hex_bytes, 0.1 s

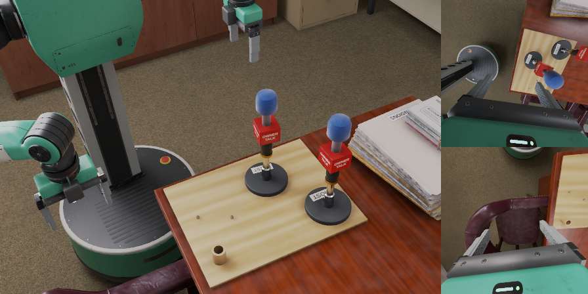R -342 788 635, 0 100 0, 86 0 50, 110. L 16 664 1029, 0 100 0, 43 0 -90, 96. Camera 1036, -4 70 71, 100 6 0

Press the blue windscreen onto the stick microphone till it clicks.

done
